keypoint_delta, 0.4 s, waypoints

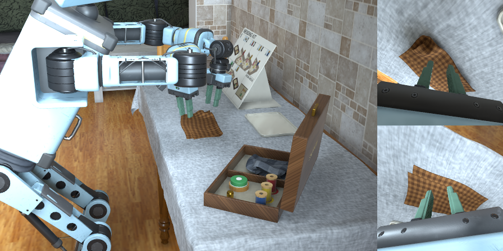R -13 584 1573, 12 99 8, -71 3 70, 30. L 87 584 1692, -16 99 -6, 71 8 -70, 30. Base. Camera 658, 0 37 93, 100 1 0

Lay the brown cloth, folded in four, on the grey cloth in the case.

R488507529509497477530497518 L506507471479497481499499524 B500500500
